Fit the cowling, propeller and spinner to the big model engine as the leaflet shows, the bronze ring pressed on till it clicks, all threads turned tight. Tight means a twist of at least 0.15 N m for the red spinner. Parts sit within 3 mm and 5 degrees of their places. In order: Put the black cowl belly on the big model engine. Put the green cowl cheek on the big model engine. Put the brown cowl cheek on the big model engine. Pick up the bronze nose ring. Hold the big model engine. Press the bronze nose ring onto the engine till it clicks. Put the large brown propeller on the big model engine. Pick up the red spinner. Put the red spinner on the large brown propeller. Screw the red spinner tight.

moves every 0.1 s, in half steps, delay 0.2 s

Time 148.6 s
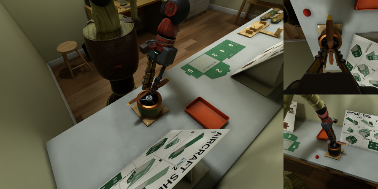C550 R501599347471593479560501420026e477461423

hold
R496498501
R494500500
R491504498498500499500
R491506498
R494506502
R497506503
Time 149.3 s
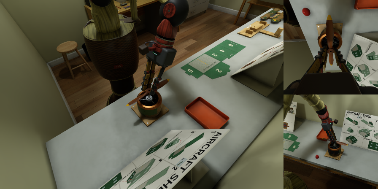C550 R500600347471593479560500420026e477461422

R499508502
R498508501
R498508501
R498508501
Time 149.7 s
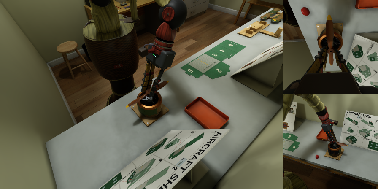C550 R500603347471593479560500420026e477462422

R497508503
R497506503
R497508503
R498508501
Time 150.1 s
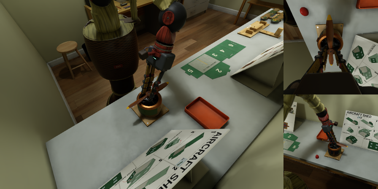C550 R500605347471593478560500420026e478463421

R498508501
R498508501
R497508503
hold
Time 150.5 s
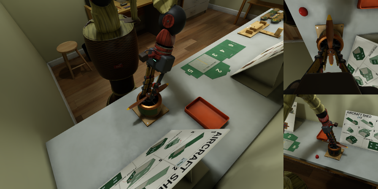C550 R500607346471593479560500420026e479464420

hold
R496500501502498499515
hold
R497500503500500500500
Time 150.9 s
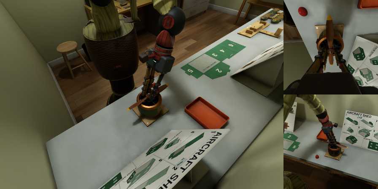C550 R500608347471593478560500420026e479465419

hold
hold
R498494501
hold
